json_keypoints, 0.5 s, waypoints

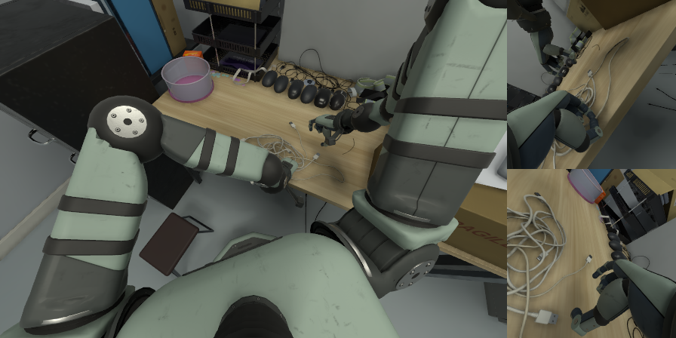R 407 -365 804, 0 1 -100, 100 8 0, 41, tips 13 3 98, 13 76 98, 6 37 62, -8 34 55. L 318 -219 752, 6 -7 -100, -60 80 -9, 0, tips 15 -34 89, 16 -42 91, 6 -38 53, -8 -36 47. Camera 115 -24 1283, 45 -16 -88, -33 -94 0
{"right": {"points": [407.0, -367.0, 924.0, 376.7, -367.9, 803.9, 437.5, -363.1, 804.0], "thumb": [12.6, 2.8, 97.7], "index": [12.7, 75.9, 98.2], "middle": [5.6, 36.9, 61.8], "ring": [-8.2, 34.2, 55.1]}, "left": {"points": [311.0, -210.2, 871.5, 311.9, -210.8, 751.1, 323.8, -226.7, 752.9], "thumb": [14.9, -33.8, 89.3], "index": [16.2, -41.8, 91.0], "middle": [5.7, -37.6, 52.8], "ring": [-8.3, -35.8, 47.1]}}

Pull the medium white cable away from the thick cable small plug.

{"right": {"points": [407.3, -366.9, 923.8, 377.0, -367.8, 803.7, 437.8, -363.1, 803.8], "thumb": [12.7, 3.0, 97.3], "index": [12.6, 76.1, 98.3], "middle": [5.6, 37.3, 61.2], "ring": [-8.2, 34.0, 54.8]}, "left": {"points": [311.5, -209.9, 871.6, 312.3, -210.6, 751.2, 324.2, -226.5, 753.0], "thumb": [16.9, -44.3, 83.6], "index": [18.7, -31.8, 84.1], "middle": [5.7, -37.7, 52.7], "ring": [-8.2, -35.8, 47.0]}}
